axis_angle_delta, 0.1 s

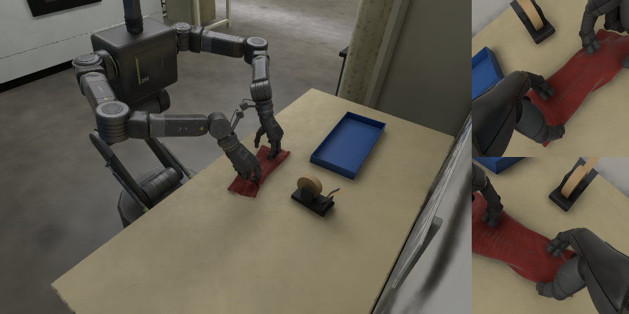R 622 -63 835, -17 15 -97, 98 14 -15, 54, tips 15 12 124, 23 82 125, 6 80 124, -10 40 66, -22 39 60. L 598 80 833, -17 -15 -97, -98 14 15, 55, tips 15 -12 124, 24 -81 125, 7 -82 125, -10 -40 66, -21 -39 59. Base. Camera 1105 -717 1592, -48 60 -64, 78 63 0

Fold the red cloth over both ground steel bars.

right position: 0.1 0.1 -0.2; rotation: -0.45 0.85 -0.28 0.1; gripper: 5.5; thumb: 0.0 0.0 0.0; index: 0.0 0.0 0.0; middle: 0.0 0.2 0.1; ring: 0.0 0.1 0.0; little: 0.0 0.0 0.0
left position: 0.9 0.1 0.0; gripper: 5.5; thumb: 0.0 0.0 0.0; index: 0.0 0.0 0.0; middle: 0.0 0.0 0.0; ring: 0.0 0.0 0.1; little: 0.0 0.0 0.0
base: 0.0 0.0 0.0
